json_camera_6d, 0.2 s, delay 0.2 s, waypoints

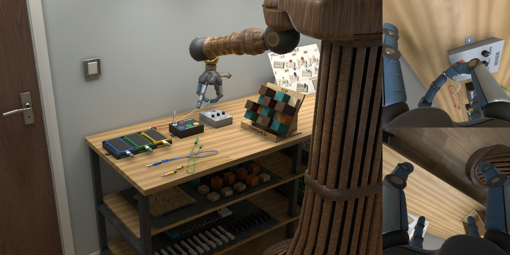R 891 -285 2315, 1 92 39, -93 15 -34, 195, tips 0 -110 179, 109 0 179, 0 109 179, -109 0 179. L 99 -135 2502, -3 96 30, 90 16 -42, 4, tips 0 12 162, 135 0 166, 0 -12 161, -136 0 166. Base. Camera 938, -1 -92 -39
{"right": {"position": [0.891, -0.285, 2.315], "rotation": [0.376, 0.359, -0.854, -0.927, 0.155, -0.342], "gripper": 0.195, "thumb": [0.000, -0.110, 0.179], "index": [0.109, 0.000, 0.179], "middle": [0.000, 0.109, 0.179], "ring": [-0.109, 0.000, 0.179]}, "left": {"position": [0.099, -0.135, 2.502], "rotation": [0.444, -0.253, 0.860, 0.896, 0.155, -0.417], "gripper": 0.004, "thumb": [0.000, 0.012, 0.162], "index": [0.135, 0.000, 0.166], "middle": [0.000, -0.012, 0.161], "ring": [-0.136, 0.000, 0.166]}, "base": [0.000, 0.000, 0.000]}

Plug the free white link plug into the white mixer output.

{"right": {"position": [0.890, -0.285, 2.313], "rotation": [0.376, 0.361, -0.854, -0.927, 0.155, -0.342], "gripper": 0.195, "thumb": [0.000, -0.110, 0.179], "index": [0.109, 0.000, 0.179], "middle": [0.000, 0.109, 0.179], "ring": [-0.109, 0.000, 0.179]}, "left": {"position": [0.137, -0.128, 2.519], "rotation": [0.338, -0.238, 0.910, 0.941, 0.119, -0.318], "gripper": 0.000, "thumb": [0.000, 0.010, 0.161], "index": [0.136, 0.000, 0.166], "middle": [0.000, -0.009, 0.160], "ring": [-0.135, 0.000, 0.166]}, "base": [0.000, 0.000, 0.000]}
